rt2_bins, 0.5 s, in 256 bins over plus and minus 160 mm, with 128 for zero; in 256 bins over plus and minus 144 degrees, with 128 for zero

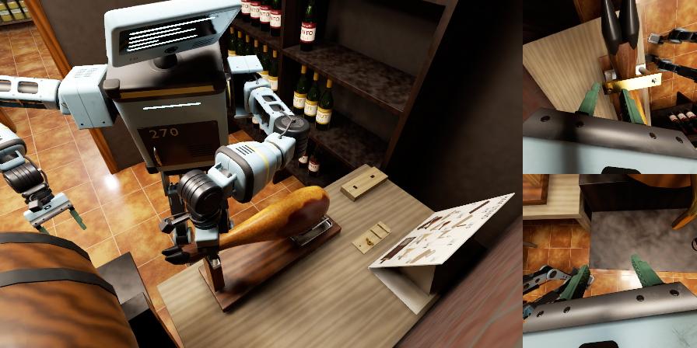R 338 -368 175, 42 32 -85, 61 -79 1, 75. L 546 79 306, 0 1 -100, -100 7 0, 37. Base. Camera 944 121 942, -70 14 -70, 19 98 1

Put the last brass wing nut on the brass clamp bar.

0 128 128 128 128 128 128 81 128 128 142 128 128 128 148 128 128 128
